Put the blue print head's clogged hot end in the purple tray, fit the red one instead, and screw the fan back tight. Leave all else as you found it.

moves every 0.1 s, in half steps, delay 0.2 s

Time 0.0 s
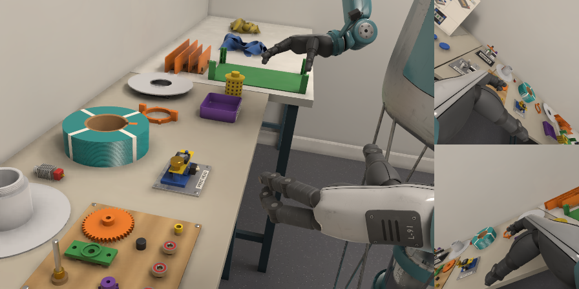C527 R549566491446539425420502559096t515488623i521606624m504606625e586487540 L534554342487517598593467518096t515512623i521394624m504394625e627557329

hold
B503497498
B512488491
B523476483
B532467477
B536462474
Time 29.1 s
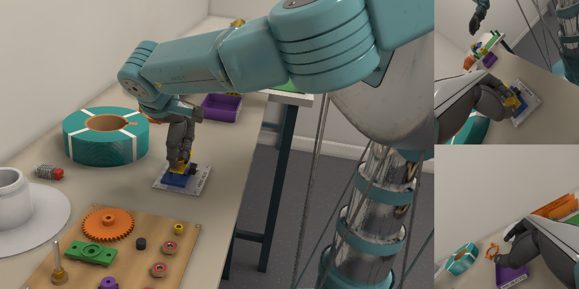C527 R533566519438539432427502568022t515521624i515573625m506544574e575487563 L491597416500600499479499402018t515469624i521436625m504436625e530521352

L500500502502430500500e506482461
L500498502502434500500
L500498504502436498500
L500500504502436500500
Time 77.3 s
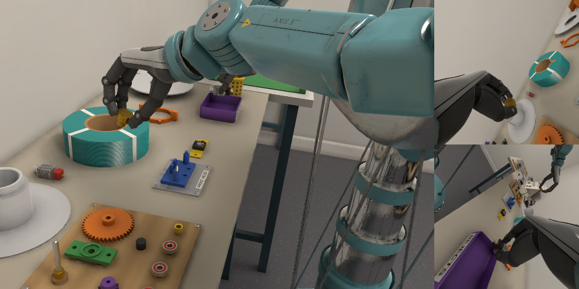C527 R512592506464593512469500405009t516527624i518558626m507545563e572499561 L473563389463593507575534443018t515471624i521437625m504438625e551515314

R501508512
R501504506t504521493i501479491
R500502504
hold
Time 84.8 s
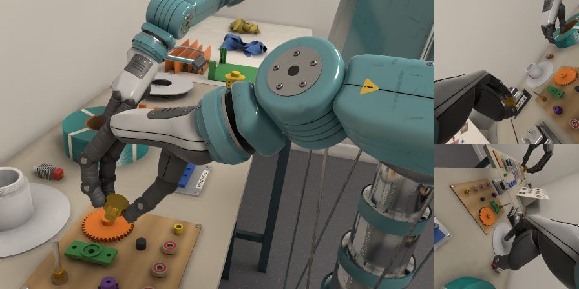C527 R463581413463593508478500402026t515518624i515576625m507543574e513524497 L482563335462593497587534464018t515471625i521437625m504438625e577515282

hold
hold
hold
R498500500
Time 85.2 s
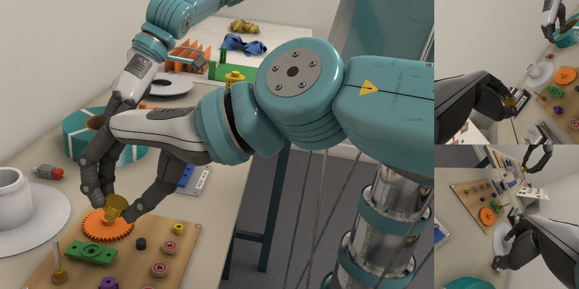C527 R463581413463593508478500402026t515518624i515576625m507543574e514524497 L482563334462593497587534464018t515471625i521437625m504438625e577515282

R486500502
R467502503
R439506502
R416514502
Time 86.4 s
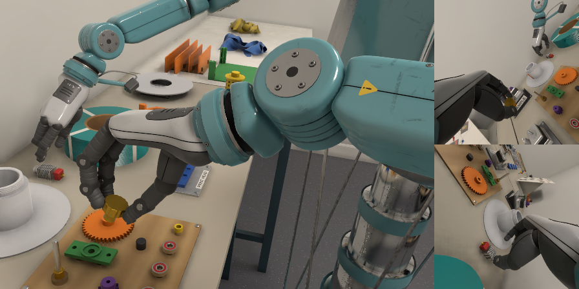C527 R431597414464593508479500402026t515518624i515576625m507543574e504525476 L482563334463593497587534464018t515471625i521437625m504438625e577515282

R498504502
R500502500
Lt503485495
hold
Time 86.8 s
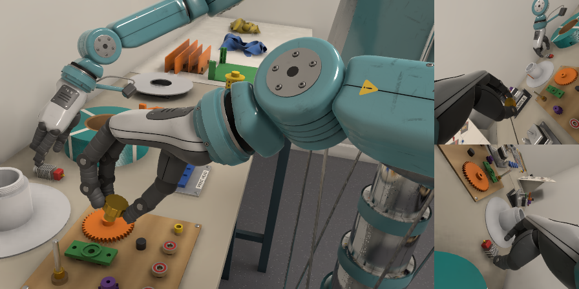C527 R430599415464593508479500402026t515518624i515576625m507543574e504526473 L482563334462593497587534464018t515471625i521437625m504438625e577515282

hold
R498510500500502500500t500501500
R498522500500504500500t500506499i501494499m500500499
R498532498t500502500i500498500m499500500
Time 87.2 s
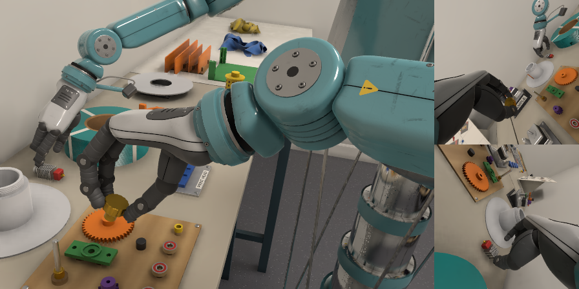C527 R430599415464593508479500402026t515518624i515576625m507543574e504526473 L482563334462593497587534464018t516470624i521437625m504438625e577515282

R498532498t500504500i500496500
R498530500t501511498i501490498m500500498 Lt500486496
R500526502t500502500i500498500m500500501
R502518500t499497501i499503501
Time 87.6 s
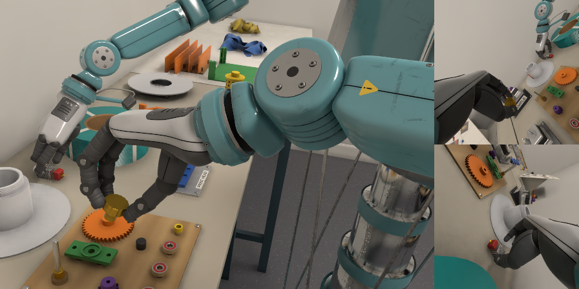C527 R430605414464593509477500403020t516523624i515572625m506543574e505529468 L482563334462593497587534464018t516470624i521437625m504438625e577515282

hold
hold
hold
Rt500505500i500496500
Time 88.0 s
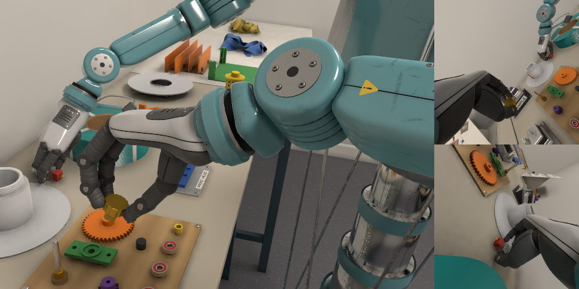C527 R430608414464593509477500403021t515522625i515573626m506543575e506530465 L482563334462593497587534464018t515470624i521437625m504438625e577515282

Rt500507500i500494500 Lt501485496i499510498
Ri500494500 Lt501484495i499510497
Rt500506500i500493500 Lm500506498
Rt500505500i500493500
Rt500505500i501493500
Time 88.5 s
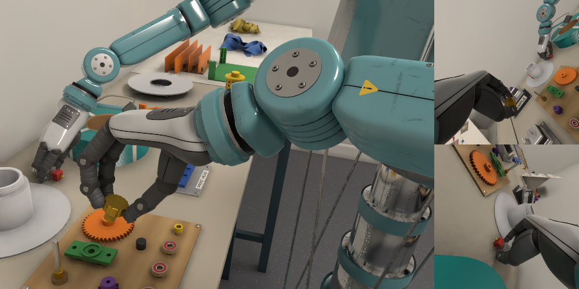C527 R430608414464593509477500403011t515529625i515566626m506543575e506530465 L482563334462593497587534464018t515470624i521437625m504438625e577515282

Rt500507498i501492498m500500499
Rt502521492i503480492m500500497
Rt504533485i506469484
Rt504536483i507467483m500500497
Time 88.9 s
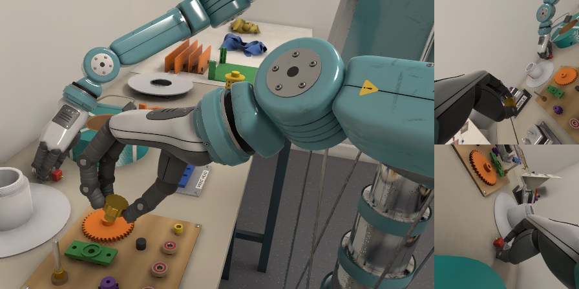C527 R430608414464593509477500403008t515530625i515563626m506543574e506530465 L482563334462593497587534464018t515470624i521437625m504438625e577515282

R500498500i507466483m500500497
R498488500m500500497
R500474500m500500497
R505458497m500500497
R511444494500498500500
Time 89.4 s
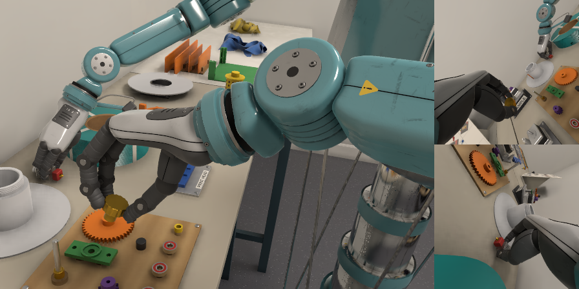C527 R430608414464593509477500403006t515532624i515562625m506544570e505530466 L482563334462593497587534464018t515470624i521437625m504438625e577515282

R532430479500494500500m500500497
R557422465500490500500
R579430452498488500500m500500497e502478549
R591446442498486498500
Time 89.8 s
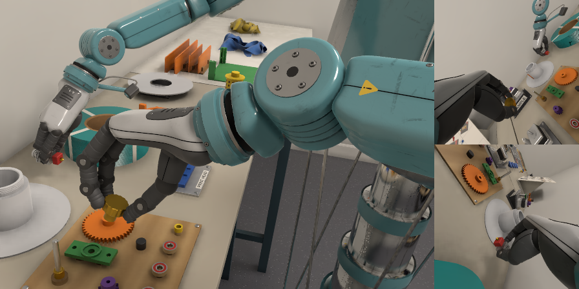C527 R433596412463593508479500402006t515532624i515562625m506544567e504526475 L482563334462593497587534464018t515470624i521437625m504438625e577515282

R598464437500486498500
R602476436500486498500m500501499
R604482434498486500500
R604486434498486500500 Lt500484495i500510497
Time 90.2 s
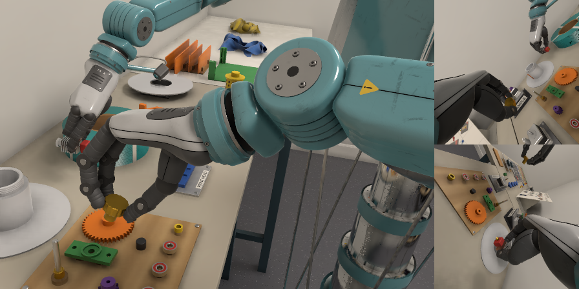C527 R454584399463593504490501401006t515532624i515562625m506544564e506524483 L482563334462593497587534464018t515470624i521437625m504438625e577514282

R604492434500486500500
R605496432500486498500
R600498436500488498500
R593500440500490500500
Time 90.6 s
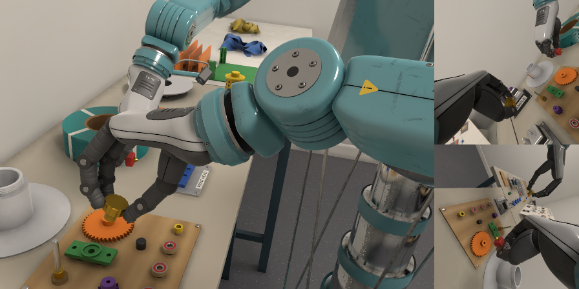C527 R473581387462593501498500400006t515532624i515562625m506545563e508529480 L482563334462593497587534464018t515470624i521437625m504438626e577514282

R570500455500492500500
R545500471
R518500487
hold
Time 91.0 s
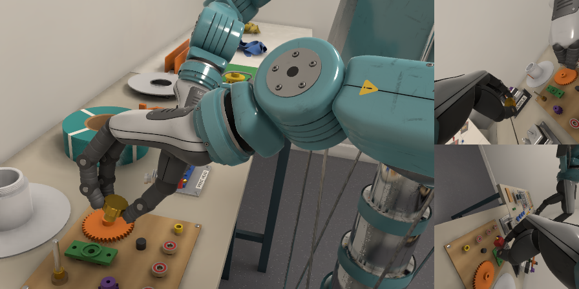C527 R492581375463593498506500400006t515532624i515562625m506545563e511535471 L482563334462593497587534464018t514470624i522437625m504437626e577514282

R500500500
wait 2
B499497495
B495489482
B489478464
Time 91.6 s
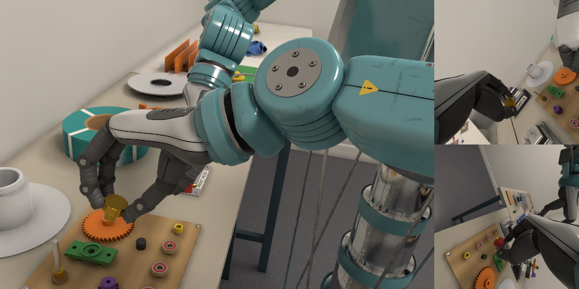C527 R494581373463593498506500400006t515532624i515562625m506545563e511536470 L482563334462593497587534464018t514470624i522437625m504437626e577514282

B484470450
B481465442
B482465442
R502500498 B484470449
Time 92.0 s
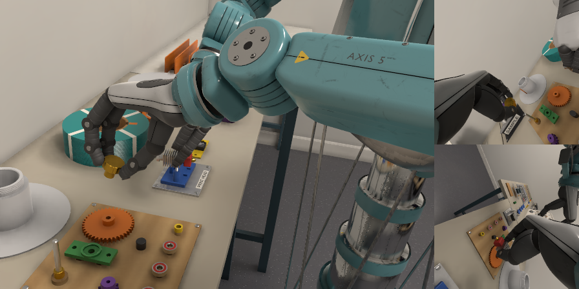C527 R493581397463593502494500400006t515532624i515562625m506545563e519536487 L476563360463593502582534454018t514470624i522437625m504437626e566514293

B489478463
B495489482
hold
hold
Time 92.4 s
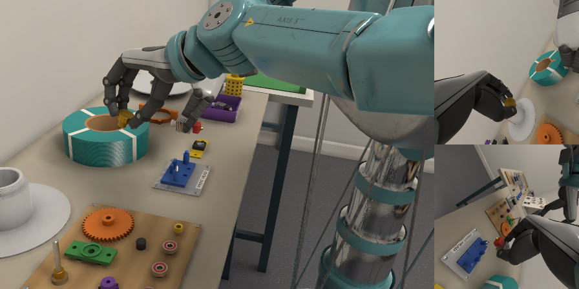C527 R495581425463593507481500402006t515532624i515562625m506545563e537536514 L473563391463593507575534443018t514470624i522437625m504437626e551514315

hold
hold
Lt502484495m501506497
hold
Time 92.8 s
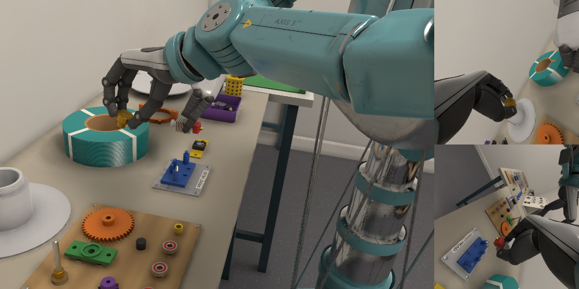C527 R495581423464593507481500402006t515532624i515562625m506545563e536536513 L473563389463593507575534444018t514470624i522437625m504437626e552514314

hold
hold
R502516500
R502534500
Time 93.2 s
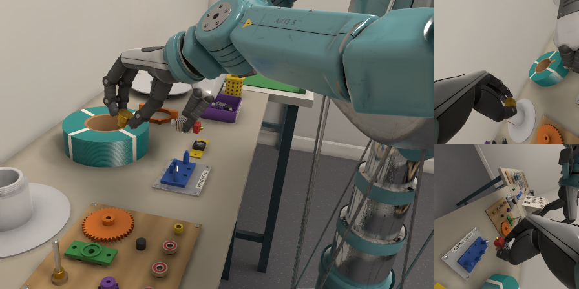C527 R495581424464593507481500402006t515532624i515562625m506545563e536536513 L473563389463593507575534444018t515470624i522437625m505437625e552514314

R502554500
R500562500
R502556500
R500540500
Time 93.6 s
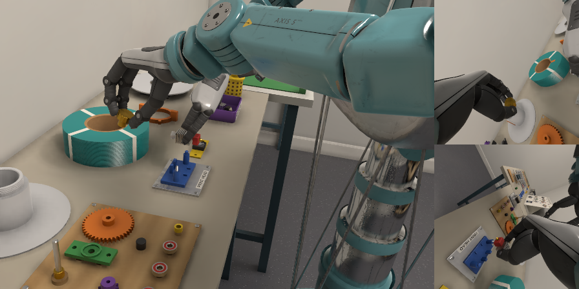C527 R495591424464593507481500402006t515532624i515562625m506545563e539539512 L473563389463593507575534444018t515470624i522437625m505437625e552514314

R500528500
R500518500
R500510500
hold
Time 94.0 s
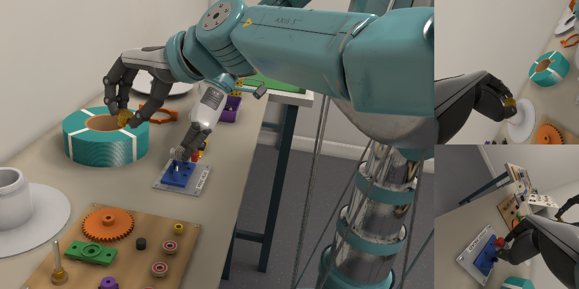C527 R495598424464593507481500402006t515532624i515562625m506545563e541541510 L473563389463593507575534444018t515470624i522437625m505437625e552514314

R502502500
hold
Lt503484495
hold
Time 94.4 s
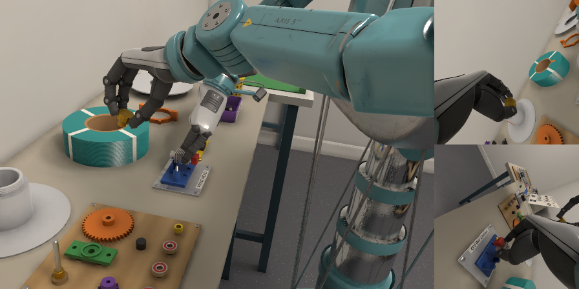C527 R495599424464593507481500402006t515532624i515562625m506545563e541541510 L473563389463593507575534444018t515470624i522437625m505437625e552514314

hold
R500506502500492504500
R500512504501486506500 Lt501488496i499508497m500505498
R498512504502488504500
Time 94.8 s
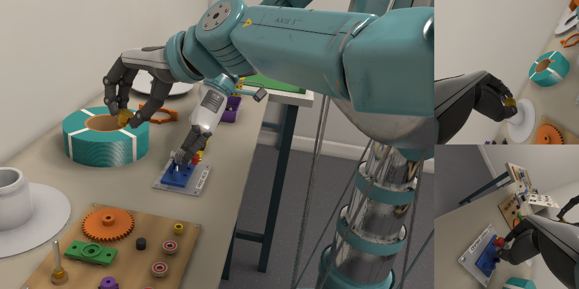C527 R495599424463593507481500402006t515532624i515562625m506545563e541541510 L473563389463593507575534444018t516470624i522437625m505437625e552514314

R496508500504494502500 Lt501488497
R494506499508498499500 Lt501487497i499508498
R492506499510500497500
R494506499512500497500
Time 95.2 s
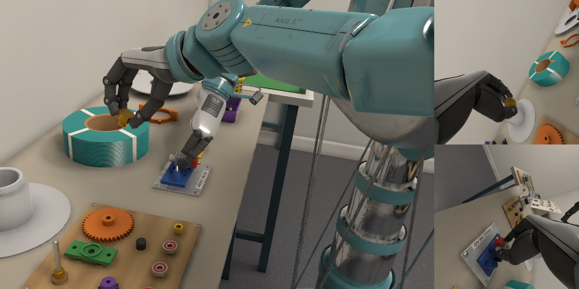C527 R495601424460592506489502401006t515532624i515562625m506545563e540540511 L473563389463593507575534444018t516471624i521437625m504438625e552514314

R496506498514500497500
R496508498514502499500
R498508500512502499500
R498508500508500499500
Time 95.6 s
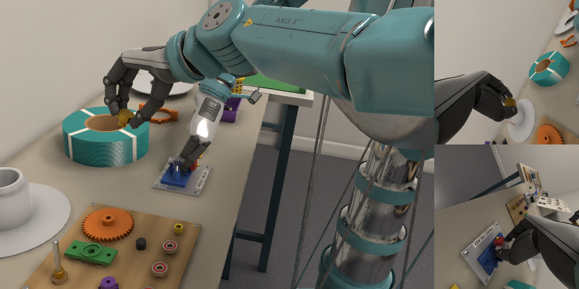C527 R494602424463592514489511401006t516532624i515562625m506545563e537539507 L473563389463593507575534444018t516470624i521437625m504438625e552514314

R498508500
R498506498
R498504496
R498504496496500500500
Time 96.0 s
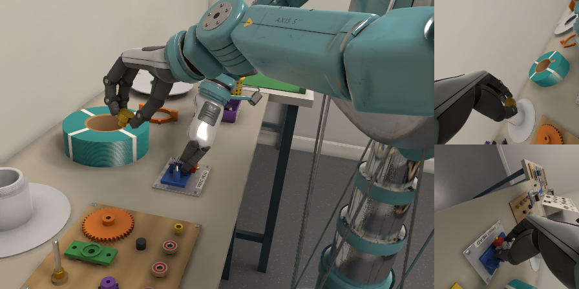C527 R494604424463591519488516402006t516532624i515562625m506545563e537539504 L473563389463593507575534444018t516470624i521437625m504438625e552514314

R498506498492500501500
R498508502488500501500
R498508504482500504500
R499510506482500504500
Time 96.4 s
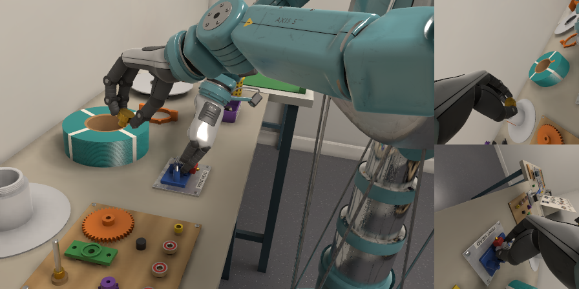C527 R494604424463591516488512401007t517531624i515561625m506545563e537540505 L473563389463593507575534443018t516470624i521437625m504438625e552514314

R499510506484500501500
R498506502490500501500
hold
hold
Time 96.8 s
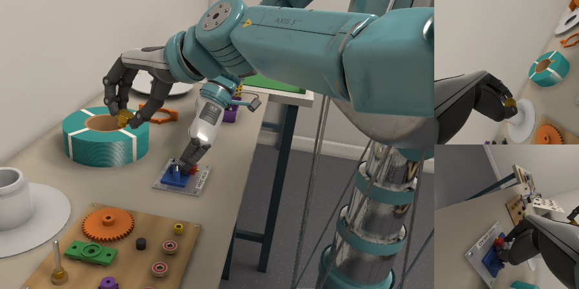C527 R494605424461592505488501401006t516532624i515562625m506545563e540541509 L473563389463593507575534444018t516470624i521437625m504438625e552515314

hold
R500502500500498500500t501519494i503482494
Rt500501500i500499500
Rt500499500i500501500
R500498500t500499500i500501500
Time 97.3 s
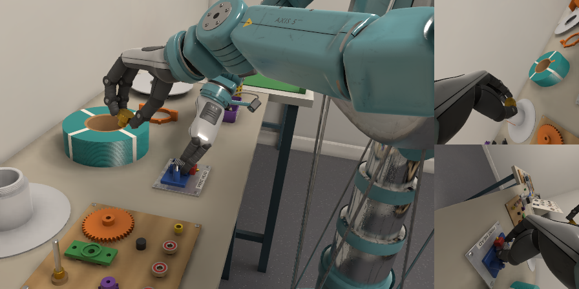C527 R494605424460592505489500401007t516531624i515562626m506545563e541541510 L473563389463593507575534444018t516470624i521437625m504438625e552514314

R500488500500502500500t500499499i500501499 Lt500487497m500504499
R500478500t500498500i500502500
R500468500t500495500i500505500m500500502
R500462504t499496500i500505500m500499507
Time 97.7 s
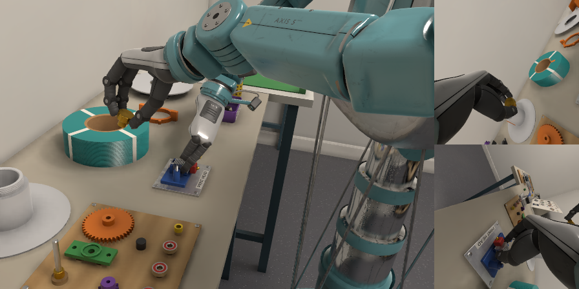C527 R494604424461592505488500401011t516529624i515564625m506545563e541541510 L473563389463593507575534444018t515470624i521437625m504437625e552514314

R504456524500502498500i500502500m500500505
R509454549500504496500t499500500m500500503
R513472581500504496500m500499504
R518496605499506494500
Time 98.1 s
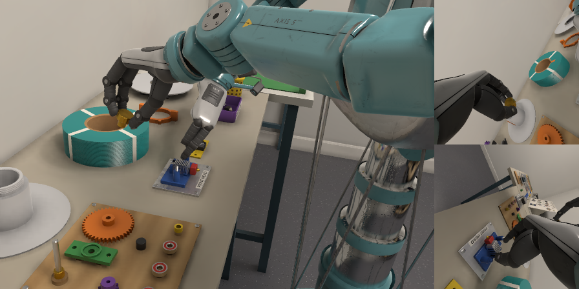C527 R495595428461592505487500401017t515525624i515569626m506544568e540539514 L473563389463593507575534444018t515470625i521437625m504437626e552514314

R518522609499508494500m500499504
R515536597499506494500
R512534565500504496500m500501502
R505524536
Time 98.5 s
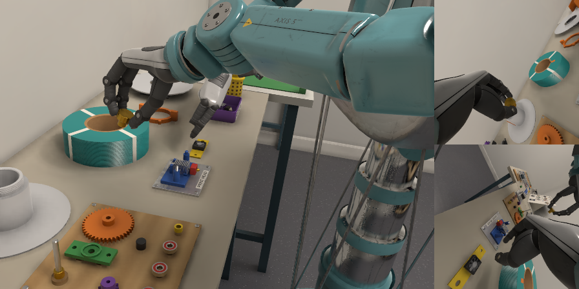C527 R499597451465594506482500402015t515525625i515569626m506543573e548531534 L473563389463593507575534444018t515470625i521437625m504437626e552514314

R501516516
R501510508
R500506504
R500504502
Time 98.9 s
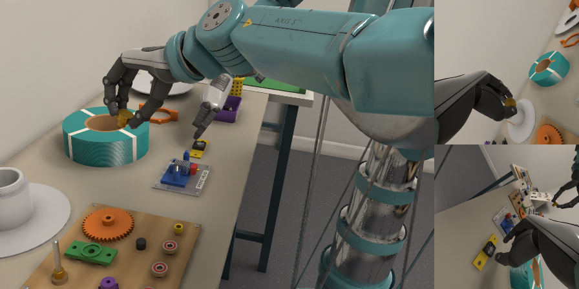C527 R500600456466594507481500402016t515525625i515569626m506543574e550531536 L473563389463593507575534444018t515470625i521437625m504437626e552514314

hold
R502500500
hold
hold
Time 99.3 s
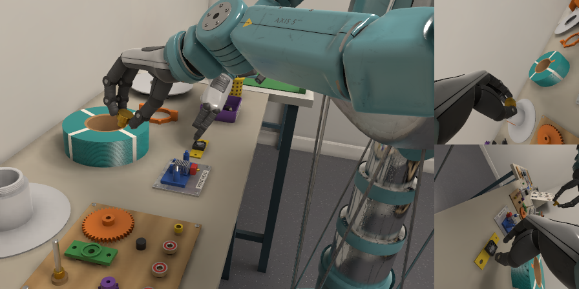C527 R500601456466594507481500402016t515525625i515569626m506543574e550531537 L473563389463593507575534444018t515470625i521437625m504437626e552514314

hold
R502508500t500496500i500504500
R504518500500502498500
R504526500
R502528500
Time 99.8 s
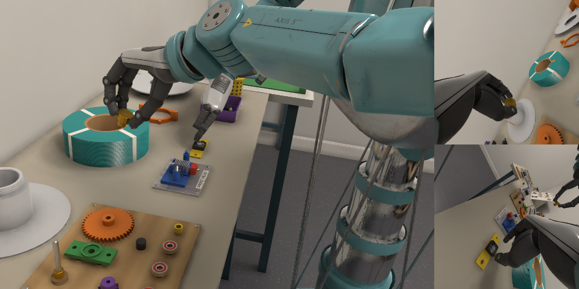C527 R500602456466594507481500402018t515523625i515570626m506544574e550531537 L473563389463593507575534444018t515470625i521437625m504437626e552514314

R500528500
R500524500
hold
hold
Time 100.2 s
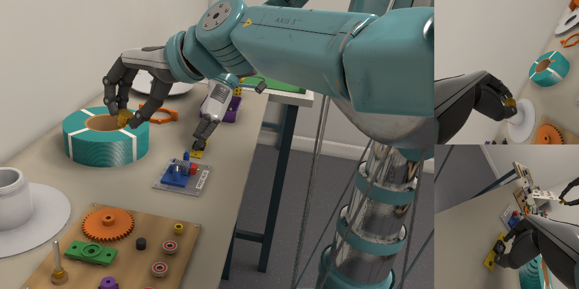C527 R500608456467594507480500402022t515521625i515572626m506544574e551533535 L473563389463593507575534444018t515470625i521437625m504437626e552514314

R500504500500500500500
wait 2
Rt501507500i500495500
hold
Ri500494500
Rt501501500i500494500
